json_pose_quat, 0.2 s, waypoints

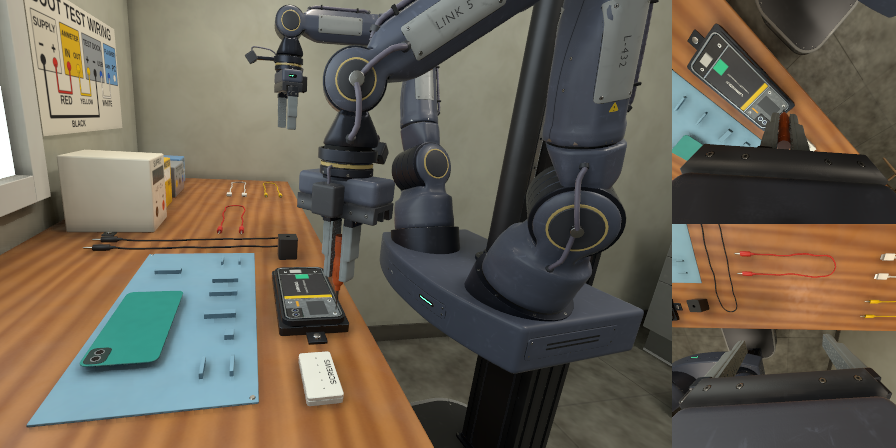R 362 -361 1069, 0 0 -100, 0 -100 0, 110. L 394 165 904, 0 0 -100, -58 81 0, 13. Camera 550 571 1085, -33 -90 -27, -94 32 7
{"right": {"position": [0.362, -0.361, 1.069], "rotation": [0.000, 1.000, 0.000, -0.001], "gripper": 0.110}, "left": {"position": [0.394, 0.165, 0.904], "rotation": [0.001, 0.306, -0.952, -0.002], "gripper": 0.013}}

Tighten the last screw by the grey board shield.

{"right": {"position": [0.362, -0.361, 1.070]}, "left": {"position": [0.393, 0.165, 0.904], "rotation": [0.001, 0.552, -0.834, 0.002], "gripper": 0.000}}
